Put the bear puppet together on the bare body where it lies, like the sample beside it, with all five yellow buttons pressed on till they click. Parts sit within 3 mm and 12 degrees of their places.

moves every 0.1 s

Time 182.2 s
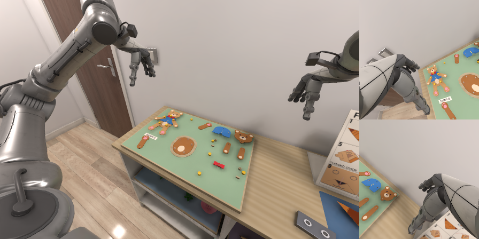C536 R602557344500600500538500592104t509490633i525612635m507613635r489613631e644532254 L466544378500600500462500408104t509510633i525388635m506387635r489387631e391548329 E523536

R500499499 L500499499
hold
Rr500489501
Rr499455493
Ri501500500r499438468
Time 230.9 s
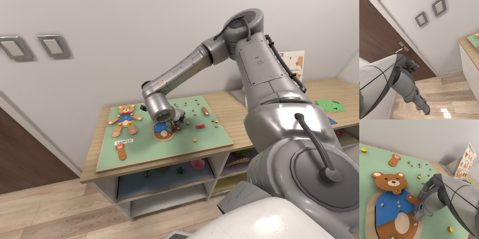C542 R496618363498600506554496584008t517534623i519567624m507548570r489545562e550520358 L354542277500600500558500418104t509510633i525388635m506387635r489387631e355546187 E465542

hold
Rt500503499i500497499
Rt500499500i500499500
Ri500501500
Rt500499500
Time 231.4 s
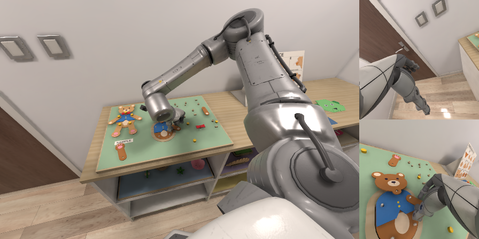C542 R496618363498600506554496584009t517533623i519567624m507548570r489545562e550520358 L354542277500600500558500418104t509510633i525388635m506387635r489387631e355546187 E465542

Rt500498500i500503500m500500502r500500501
Rt499497500i499504500m500499505r500499505
Rm500500506r500499506
Rm500500506r500499506
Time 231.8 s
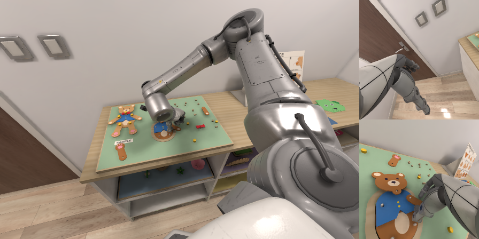C542 R496618363498600506554496584013t516530623i518572624m507548576r489544568e550520358 L354542277500600500558500418104t509510633i525388635m506387635r489387631e355546187 E465542

Ri500500499m500500505r500500504
hold
hold
Rr500500501
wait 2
R501493500
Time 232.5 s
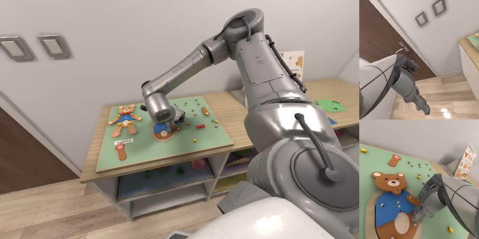C542 R496618363498600506554496584013t516530623i518571623m507547580r489544571e550520358 L354542277500600500558500418104t509510633i525388635m506387635r489387631e355546187 E465542

R501485500
R503478500
R506475501t500501499i500499500
R510476503
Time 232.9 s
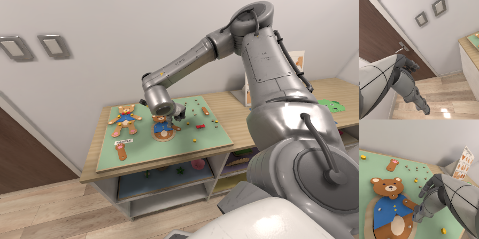C542 R497610364498600506554496584013t516530622i518571623m507547580r489544571e554515356 L354542277500600500558500418104t509510633i525388635m506387635r489387631e355546187 E465542

R515480505499500500500
R522488508498500499500
R527495510497499499500e530496492
R530501511496499499500
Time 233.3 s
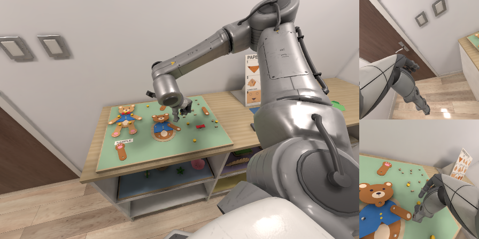C542 R505604367499600503553498585012t516531622i518571623m507547580r489544571e566512353 L354541277500600500558500418104t509510633i525388635m506387635r489387631e355546187 E465542

R530504511497499499500
R522509508498500499500
R513511503
R505507501
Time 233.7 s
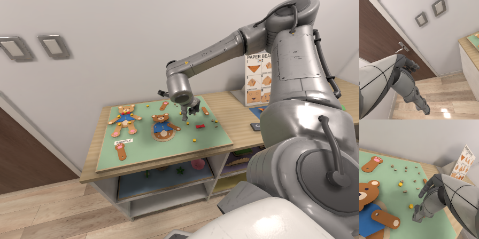C542 R513608370500600500553500585012t516531622i518571623m507547580r489544571e574514351 L354541277500600500558500418104t509510633i525388635m506387635r489387631e354546187 E465542

hold
hold
hold
hold
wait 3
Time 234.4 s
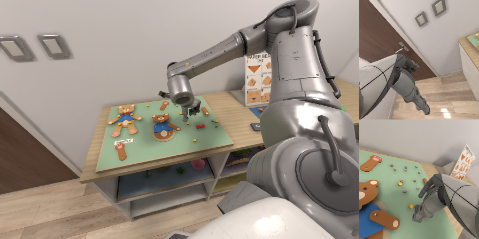C542 R514608370500600500553500585012t516531622i518571623m507547580r489544571e575514351 L354541277500600500558500418104t509510633i525388635m506387635r489387631e355546187 E465542

R500505499t500501500i500499500
R500510499t500500501
R500513499t500503500i500496499m500500499r500500498
R500513499500499500500t500501500i500499500m500500501r500499500
